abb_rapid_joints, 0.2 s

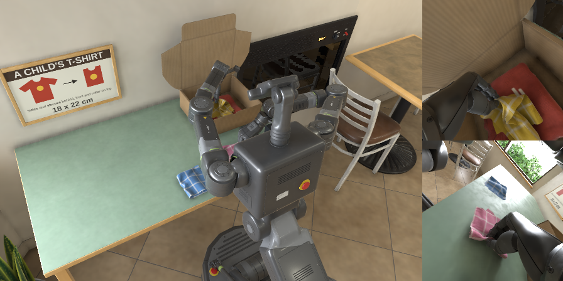R joints 89 60 -93 136 92 -45 -20, 310 -89 18, 0 9 -100, 0 100 9, 0, tips 16 39 125, 21 53 126, 4 49 126, -12 47 122, -28 49 109. L joints 103 -13 -93 37 78 -77 52, 630 -106 72, -26 0 -96, -96 0 26, 0, tips 14 -37 124, 22 -49 125, 5 -48 126, -13 -47 121, -28 -49 109. Torso joints 190. Base. Camera -522 639 1157, 59 -38 -71, -50 -87 4
T_ROB_R: MoveAbsJ [89.2,60.1,-92.7,135.8,91.6,-45.2,-19.6], vmax, fine, tool0;
T_ROB_R: g_MoveTo 0.0;
T_ROB_R: Set_thumb [15.6,39.3,124.8];
T_ROB_R: Set_index [21.3,53.0,126.1];
T_ROB_R: Set_middle [4.0,49.4,126.1];
T_ROB_R: Set_ring [-12.3,46.8,121.8];
T_ROB_R: Set_little [-28.0,48.9,109.1];
T_ROB_L: MoveAbsJ [102.8,-13.1,-92.7,36.7,78.3,-77.1,51.8], vmax, fine, tool0;
T_ROB_L: g_MoveTo 0.0;
T_ROB_L: Set_thumb [14.2,-37.1,124.4];
T_ROB_L: Set_index [21.9,-48.8,125.1];
T_ROB_L: Set_middle [4.5,-48.4,125.9];
T_ROB_L: Set_ring [-12.7,-47.1,121.2];
T_ROB_L: Set_little [-27.9,-49.2,109.4];
Set_torso [189.7];
Set_base [0.0,0.0,0.0];

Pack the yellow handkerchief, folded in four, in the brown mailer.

T_ROB_R: Set_thumb [17.0,57.7,117.9];
T_ROB_R: Set_index [20.6,42.2,121.9];
T_ROB_R: Set_middle [4.6,42.9,122.9];
T_ROB_R: Set_ring [-12.5,47.5,121.7];
T_ROB_L: MoveAbsJ [101.8,-15.3,-92.1,31.0,78.8,-76.6,48.3], vmax, fine, tool0;
T_ROB_L: g_MoveTo 0.3;
T_ROB_L: Set_thumb [16.8,-54.0,117.9];
T_ROB_L: Set_index [20.3,-40.2,121.5];
T_ROB_L: Set_middle [4.7,-43.8,123.4];
T_ROB_L: Set_ring [-12.7,-47.4,121.6];
Set_base [0.0,-0.1,0.0];
